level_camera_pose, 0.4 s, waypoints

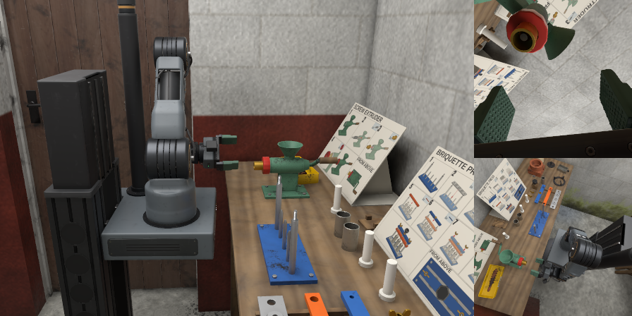R -7 412 1266, 100 -1 7, -6 -59 80, 94. Base. Camera 1366, 0 32 95, 100 -1 0
R498603566600499507494441580094 B500500500

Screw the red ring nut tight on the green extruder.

done
